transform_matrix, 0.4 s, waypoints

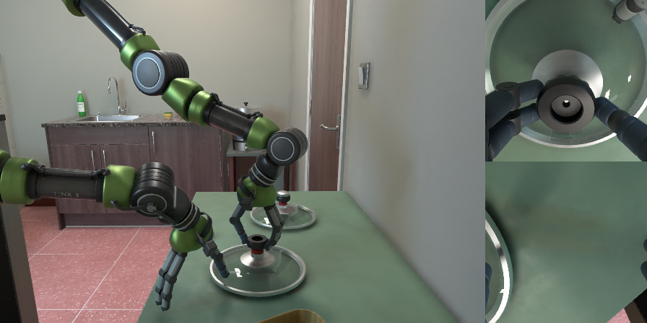R 471 -31 32, 1 1 -100, -64 -77 -2, 126, tips 0 -76 146, 12 74 146, -12 74 146. L 582 97 79, 2 -1 -100, -98 20 -2, 41, tips 0 31 144, 12 -27 146, -12 -27 146. Base. Camera 685 -646 447, -17 96 -23, 98 18 -1
right matrix: 0.768 -0.641 0.013 0.471 -0.641 -0.768 0.014 -0.031 0.001 -0.019 -1.000 0.032; gripper: 0.126; thumb: 0.000 -0.076 0.146; index: 0.012 0.074 0.146; middle: -0.012 0.074 0.146
left matrix: -0.201 -0.979 0.015 0.582 -0.980 0.201 -0.008 0.097 0.005 -0.017 -1.000 0.079; gripper: 0.041; thumb: 0.000 0.031 0.144; index: 0.012 -0.027 0.146; middle: -0.012 -0.027 0.146
base: 0.000 0.000 0.000

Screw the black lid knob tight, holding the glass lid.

right matrix: 0.769 -0.639 -0.005 0.470 -0.639 -0.769 -0.001 -0.031 -0.003 0.004 -1.000 0.028; thumb: 0.000 -0.073 0.147
left matrix: -0.949 -0.316 0.004 0.581 -0.316 0.949 0.005 0.096 -0.005 0.003 -1.000 0.077; gripper: 0.026; thumb: 0.000 -0.001 0.132; index: 0.012 -0.001 0.137; middle: -0.012 -0.002 0.137
